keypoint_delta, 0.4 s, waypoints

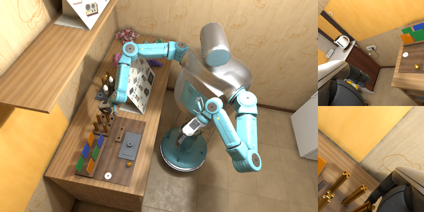R -269 1105 707, 0 100 0, -97 0 26, 3, tips 15 32 124, 17 58 125, 7 44 67. L 193 884 444, 0 100 0, 77 0 64, 96, tips 15 12 123, 21 -106 124, 4 -106 125. Base. Camera 1271, 5 82 58, 100 -7 0

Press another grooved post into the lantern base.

R503470551492500496506500504t501511497i501490497m500500498 L500500500 B500500500
